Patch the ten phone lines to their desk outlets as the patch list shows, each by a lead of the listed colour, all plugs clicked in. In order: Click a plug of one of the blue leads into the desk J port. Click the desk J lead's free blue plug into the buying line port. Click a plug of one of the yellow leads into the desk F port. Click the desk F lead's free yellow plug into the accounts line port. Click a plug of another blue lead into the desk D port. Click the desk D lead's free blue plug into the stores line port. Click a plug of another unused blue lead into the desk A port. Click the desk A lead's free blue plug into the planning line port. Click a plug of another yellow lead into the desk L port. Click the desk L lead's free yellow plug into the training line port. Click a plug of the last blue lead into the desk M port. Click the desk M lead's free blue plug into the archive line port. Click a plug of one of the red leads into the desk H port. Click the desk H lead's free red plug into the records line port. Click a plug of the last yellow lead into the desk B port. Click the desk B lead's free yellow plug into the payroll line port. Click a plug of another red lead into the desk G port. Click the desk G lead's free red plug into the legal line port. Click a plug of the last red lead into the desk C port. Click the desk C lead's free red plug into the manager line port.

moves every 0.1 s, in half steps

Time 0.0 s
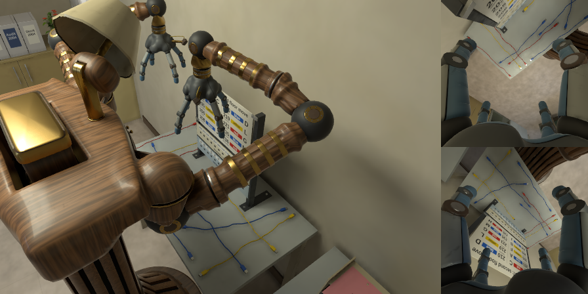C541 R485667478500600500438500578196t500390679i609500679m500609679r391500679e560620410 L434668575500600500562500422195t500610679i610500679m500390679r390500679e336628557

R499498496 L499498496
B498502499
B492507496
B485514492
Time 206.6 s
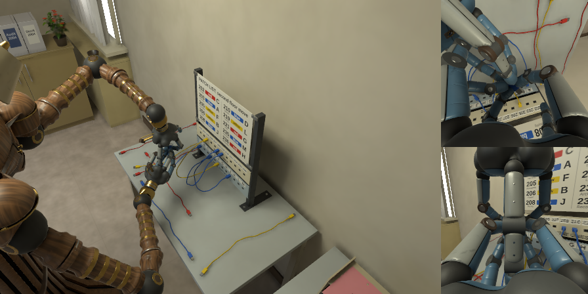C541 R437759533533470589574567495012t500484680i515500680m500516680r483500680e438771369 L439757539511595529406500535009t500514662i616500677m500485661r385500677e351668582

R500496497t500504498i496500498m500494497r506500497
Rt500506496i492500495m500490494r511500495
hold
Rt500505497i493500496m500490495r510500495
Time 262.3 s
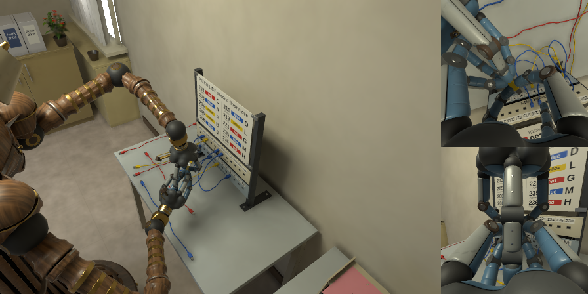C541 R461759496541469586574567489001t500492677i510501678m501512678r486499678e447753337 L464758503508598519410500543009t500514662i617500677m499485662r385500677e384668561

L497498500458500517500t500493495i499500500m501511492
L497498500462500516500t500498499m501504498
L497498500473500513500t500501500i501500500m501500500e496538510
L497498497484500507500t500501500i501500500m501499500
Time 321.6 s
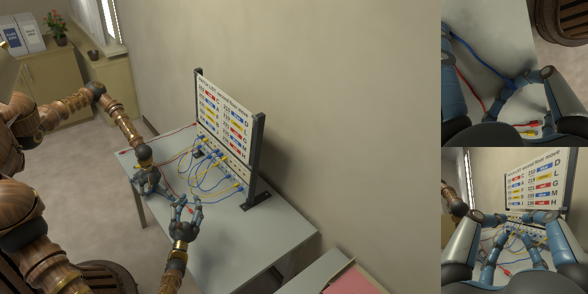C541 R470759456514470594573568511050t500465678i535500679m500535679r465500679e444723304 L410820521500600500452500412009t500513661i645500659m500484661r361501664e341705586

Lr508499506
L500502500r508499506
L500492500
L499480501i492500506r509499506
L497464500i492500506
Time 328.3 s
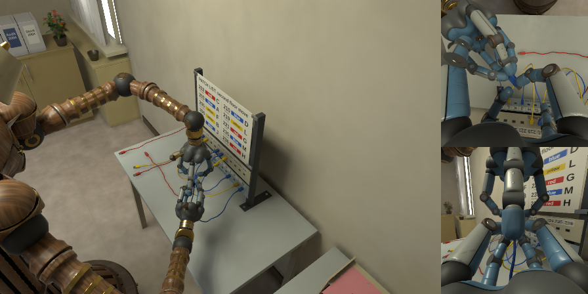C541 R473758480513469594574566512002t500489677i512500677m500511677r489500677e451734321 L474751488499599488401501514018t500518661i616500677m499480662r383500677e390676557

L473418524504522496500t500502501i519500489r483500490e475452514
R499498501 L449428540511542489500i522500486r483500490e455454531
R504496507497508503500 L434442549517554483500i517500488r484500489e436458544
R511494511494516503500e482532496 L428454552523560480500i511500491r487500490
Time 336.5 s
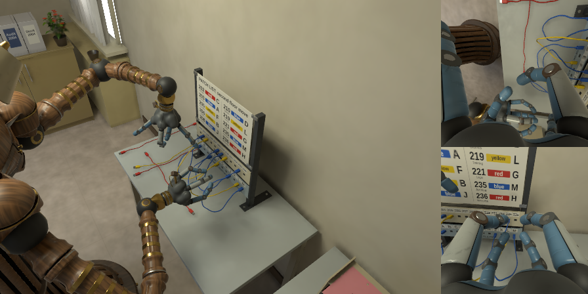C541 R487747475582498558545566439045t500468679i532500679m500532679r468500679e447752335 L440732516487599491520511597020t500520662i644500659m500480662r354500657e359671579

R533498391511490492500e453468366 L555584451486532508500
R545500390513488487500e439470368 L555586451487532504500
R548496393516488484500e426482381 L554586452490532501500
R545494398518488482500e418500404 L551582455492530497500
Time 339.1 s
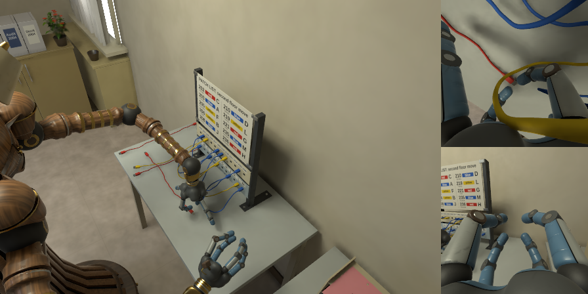C541 R517752403562474574566568468050t500466679i535500679m500535679r465500679e418719279 L470810489500600500575500566020t500520662i644500659m500480662r354500657e391715553

hold
hold
L493510496499500499500
L487520490
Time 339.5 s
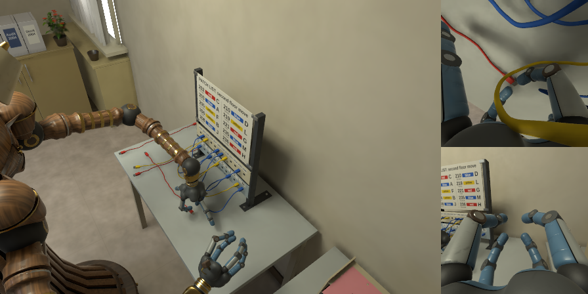C541 R517752403562474574566568468050t500466679i535500679m500535679r465500679e418720279 L469811489500600500575500566020t500520662i644500659m500480662r354500657e390716553

R497498503 L484528490
L487528490
L490524493e506508492
R497498500 L494518497e504506493
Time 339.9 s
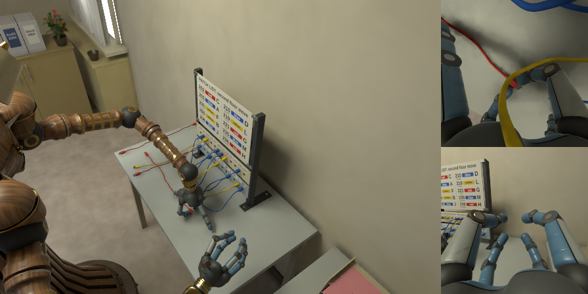C541 R517752404562474574566568468050t500466679i535500679m500535679r465500679e418720279 L467818487500600500575500566020t500520662i644500659m500480662r354500657e390719552

L497514500
L497514500t500498500i502500498m500502500
Lt500495500m500504500
Lm500504501
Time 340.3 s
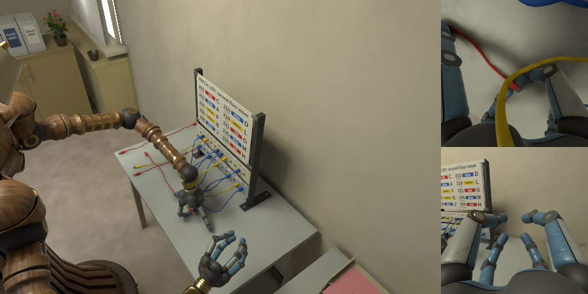C541 R517752404562474574566568468050t500466679i535500679m500535679r465500679e418720279 L467820486500600500575500566014t500516662i644500659m500483662r354500657e390721552

Lt500496501m500504501
Lt500499500i501500499m500502499
Lt500495497i499500501m500508495r504500504
Lt500491494i495500504m500513491r507500506
Lt500491494i491500507m500515490r508500506
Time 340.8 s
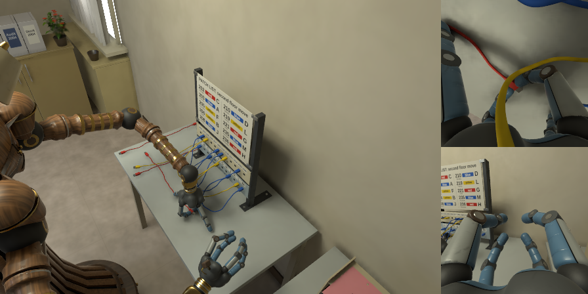C541 R517752404562474574566568468050t500466679i535500679m500535679r465500679e418720279 L467820487500600500575500566010t500514662i644500659m500485662r357500660e390721552

L497502500t500491494r508500506
Lr508500506
Li492500506
L499492501r508500506
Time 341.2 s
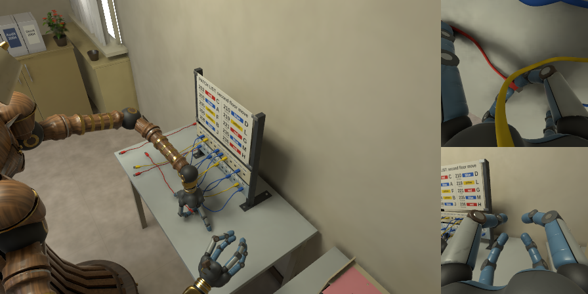C541 R517752404562474574566568468050t500466679i535500679m500535679r465500679e418720279 L467819486500600500575500566009t500514662i641500662m500485662r362500664e390720552

L497480503
L497466503i492500506r508500505
L497448500i492500505r508500505
L496422501i492500505r508500505e503458511
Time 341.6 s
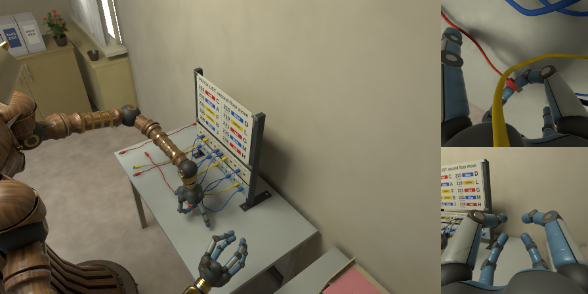C541 R517752404562474574566568468050t500466679i535500679m500535679r465500679e418720279 L467811487500600500575500566009t500514662i630500670m500485662r373500671e390717553

L494402503i492500505r508500505e503444514
L489386506499500501500i492500505r507500504e500438517
L479376504497500503500i492500504r504500502
L459378507496500507500
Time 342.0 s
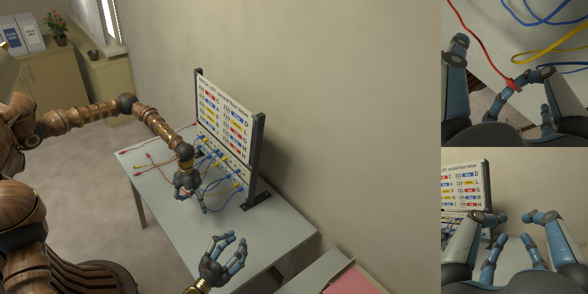C541 R517752404562474574566568468050t500466679i535500679m500535679r465500679e418720279 L465789487500600499575500566009t500514662i621500675m500485662r380500676e388704559

L439386510494500511500e476446530
L428392510492500514500i496500501r502500501e466454534
L422394510489500517500e465460533
L418396511487500518500e463462528
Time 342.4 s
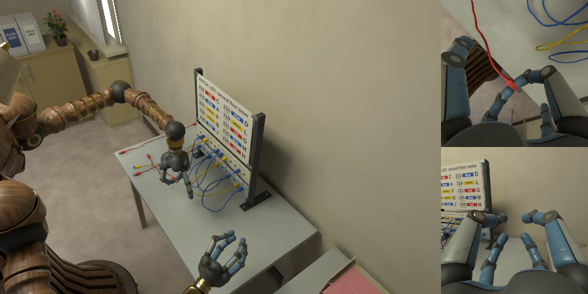C541 R517753404562474574566568468050t500466679i535500679m500535679r465500679e418720279 L447762490491599492574512566009t500514662i615500677m500485662r382500676e380693567

L417398510486502520500e463468528
Re507494504 L419396510486502520500e465464524
L418402511487500521500e465468521
L418398511489500520500e466470520
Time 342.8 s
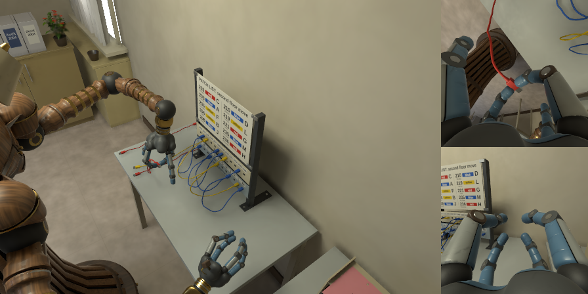C541 R517753404562474574566568468050t500466679i535500679m500535679r465500679e418720279 L430740492479596483572527564009t500514662i615500677m500485662r382500677e370685574

Re501504504 L419398513490498518500e463466520
L425404518494486517500e458456520
L438420525501470516500e449450520
L475458534510454513500e465454510
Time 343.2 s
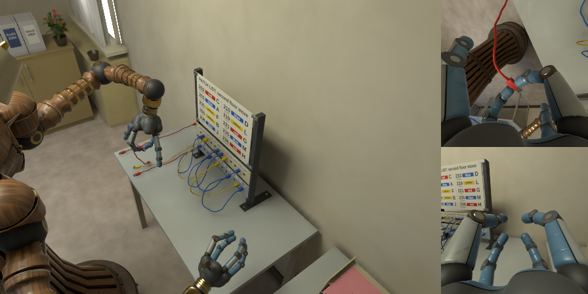C541 R517752404562474574566568468050t500466679i535500679m500535679r465500679e417720279 L416721497473594479557534575009t500514662i615500677m500485662r382500677e359675579

R496498501 L513502538517444511500e484468501
R492498508499500504500 L537528540523438508500e496466496
R483502520496498507500 L544538538525438503500e503466492
R465498538490494513500 L542540537527438499500e504466490
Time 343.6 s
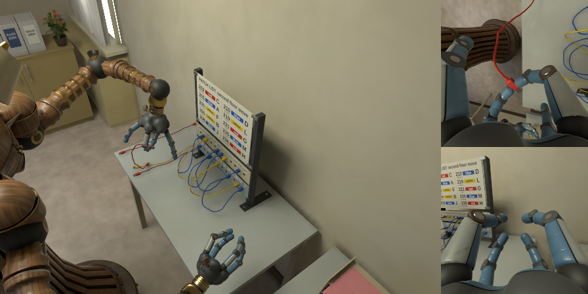C541 R515753407562479575564570467050t500466679i535500679m500535679r465500679e417720278 L424728505477596483515520597009t500514662i615500677m500485662r382500677e356667579

R448498555486492520500 L541540535528438494500e506464489
R429500574484488524500e506486500 L541540535531436489500e506460486
R418500588484486527500e523480508 L541540535531436486500e510464484
R412502596487486527500e551462523 L544540535531436483500e513468484
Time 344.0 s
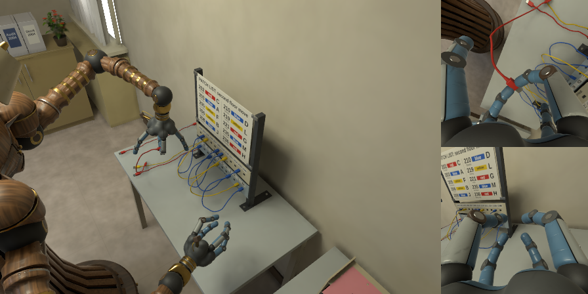C541 R502754422558496581554577465050t500466679i535500679m500535679r465500679e418716278 L433736512488599495473501596009t500514662i615500677m500485662r382500677e358659576

R408504600490484524500e578442541 L544540535530436479500e518470482
R409506599493484518500 L544540535528436477500
R409506599497486511500 L542540534525434477500e528518492
R409506599504486504500 L542540531521434476500e531534494
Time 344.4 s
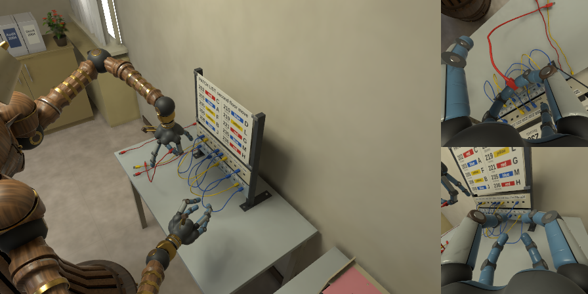C541 R480756447548507588547582468050t500466679i535500679m500535679r465500679e435708288 L446747521501599515425491565009t500514662i615500677m500485662r382500677e363656573

R411506600510486496500 L541540533518438476500
R409508599516486487500e530600569 L537532528517446477500
R409508596520486483500e514618574 L530526521513456482500
R414510595523484477500e503624579 L518516513508470486500
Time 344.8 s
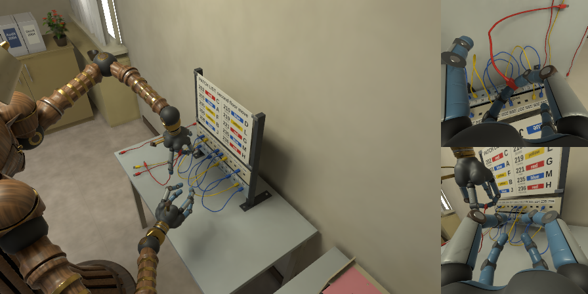C541 R461757469538492592558580483050t500466679i535500679m500535679r465500679e442728304 L454754527507596528405498531009t500514662i615500677m500485662r382500677e369659570

R417510592524484476500e497616585 L508510508506484492500
R428508581521488476500e500590582 L503504506501494496500
R442508564518490479500e504562575 L499500501500498497500
R460506542514492483500e507536555
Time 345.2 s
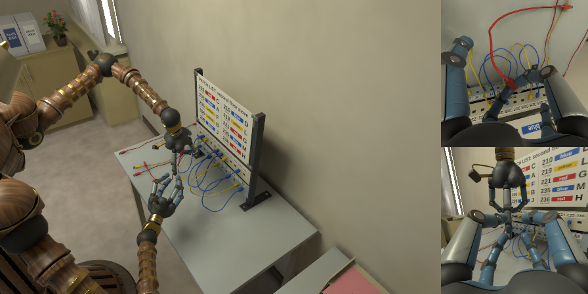C541 R448759485528474592570571499050t500466679i535500679m500535679r465500679e442748321 L455755528508595529403501526009t500514662i615500677m500485662r382500677e370660570

R476502524508496489500e507518535
R489498508e506506517
R496498501e503500506
R499498499500498500500e503496503
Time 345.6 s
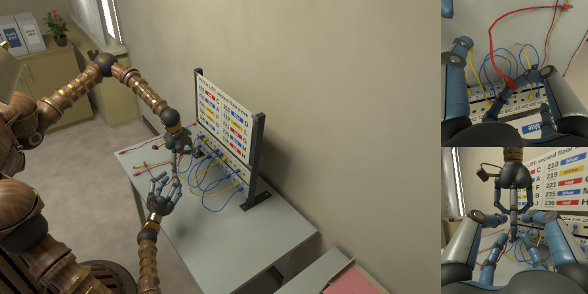C541 R445759488525469592574567502050t500466679i535500679m500535679r465500679e443751325 L455754528509595530403501526009t500514662i615500677m500485662r382500677e370660570

hold
hold
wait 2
R497500497 L499498499
L497498497
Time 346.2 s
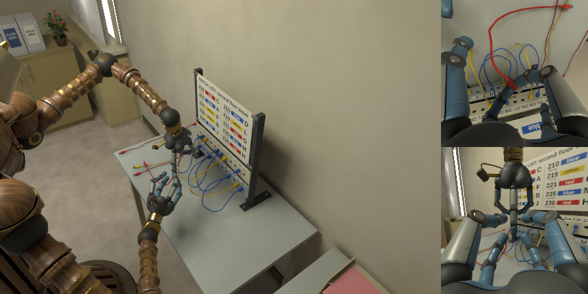C541 R445759488525469592574567503050t500466679i535500679m500535679r465500679e443750325 L455755528509595530403501526009t500514662i615500677m500485662r382500677e370660570

hold
R499498499 L499498499
hold
hold
R501494513t500506500i494500500m500494500r506500500 L494502489
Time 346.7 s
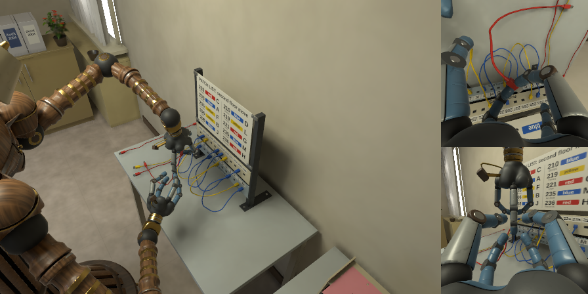C541 R445759488525469592574567503050t500466679i535500679m500535679r465500679e443750325 L455755528509595530403501526009t500514662i615500677m500485662r382500677e370660570

R504490530 L493506479
R508488551499500499500t500506499i494500499m500494499r506500499 L490508470
R513488564t500502499m500497499r502500499e516516561 L489510466
R514498565t500505498i492500497m500492497r507500497e516516564 L490508470
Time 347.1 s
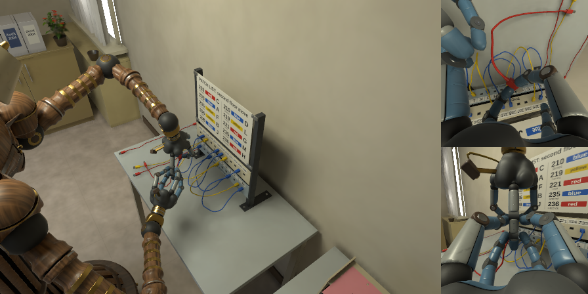C541 R447757498524469592574567503037t500472679i529500679m500529679r471500679e445753333 L453757522509595530403501526009t500514662i615500677m500485662r382500677e373661568

R513510558t500502500i498500500m500498500r502500500e510516558 L493506476
R508510545t500502499i496500498m500496498r504500498e506512548 L494502486
R506506534t500507497i489500495m500489495r511500495e504508538
R503502525t500499500i500500501m500500501r500500501
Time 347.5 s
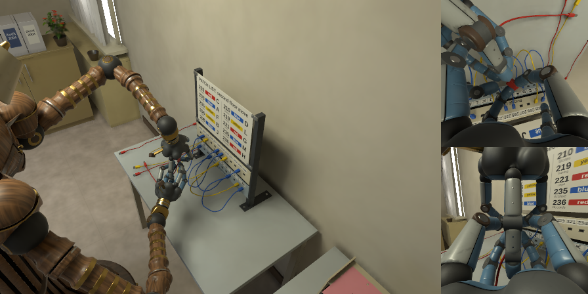C541 R450759509524469592574567503026t500477677i522500676m500522676r478500676e447756344 L453758519509595530403501526009t500514662i615500677m500485662r382500677e374661567

R504498518t500502499i497500499m500497499r503500499
R500496508t500497502i505500503m500505503r495500503 L499498499
Rt500501502i499500502m500499502r500500502
Rt500501502i500500502m500500502
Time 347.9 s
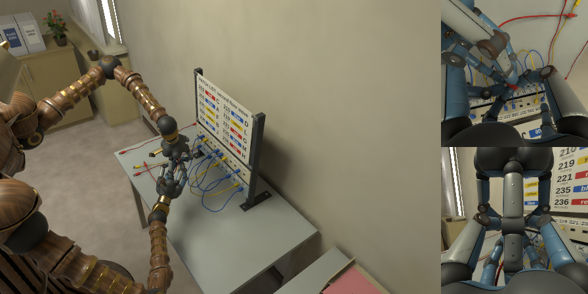C541 R451759512524469592574567503027t500476678i522500678m500523678r477500678e447756346 L453758519509595530403501526009t500514662i615500677m500485662r382500677e374661567

R499498499t500504501i497500501m500497501r503500501
Rt500505500i495500500m500496500r504500500
Rt500505500i495500500m500495500r505500500
Rt500505500i495500500m500495500r505500500
